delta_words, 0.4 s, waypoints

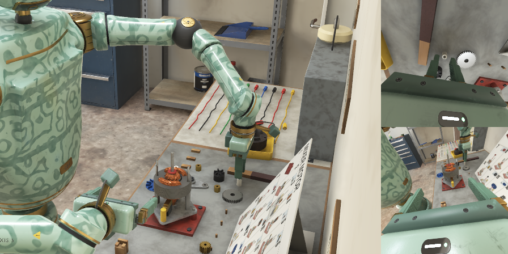R -120 612 855, 26 30 92, 96 0 -28, 110. L 156 775 1223, 0 100 0, -30 0 -95, 26. Base. Camera 823, 1 46 89, 100 -2 0

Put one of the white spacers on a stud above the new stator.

R right 0 L down 22 B500500500
